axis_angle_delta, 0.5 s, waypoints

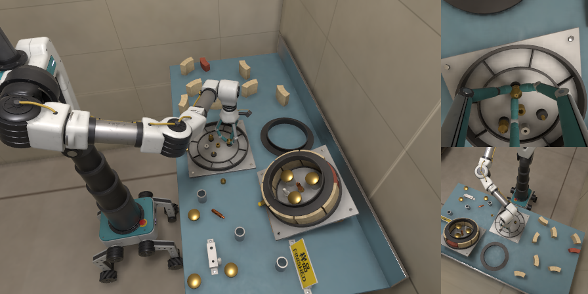R 604 66 45, -1 -1 -100, -69 -72 2, 18, tips 0 -12 199, 15 9 199, -14 8 199. Base. Camera 448 -791 1086, 8 62 -78, 98 -18 -4

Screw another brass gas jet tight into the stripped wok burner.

position: 0.0 0.0 -0.7; rotation: 0.08 -0.13 -0.99 2.0; gripper: 0.3; thumb: 0.0 1.0 -0.3; index: -1.7 -0.9 -0.6; middle: 1.7 -0.7 -0.6
base: 0.0 0.0 0.0
